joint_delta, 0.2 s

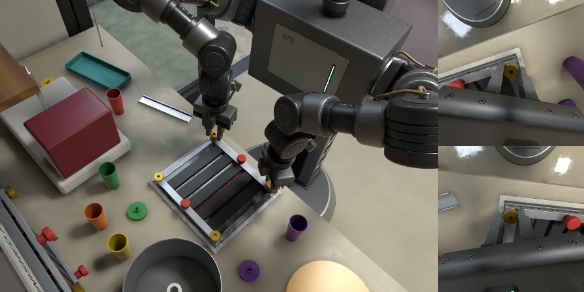R joints 122 14 -113 135 -59 12 -164, 363 -116 53, 0 0 -100, -22 98 0, 26. L joints 124 12 -118 129 -54 14 165, 390 107 53, 0 0 -100, 63 78 0, 26. Torso joints 628. Base. Camera 855 281 886, -46 -35 -82, -64 77 3

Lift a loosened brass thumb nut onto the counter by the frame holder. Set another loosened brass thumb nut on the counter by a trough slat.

R519516508502497524577492 L516508508504497518441492 B500500500
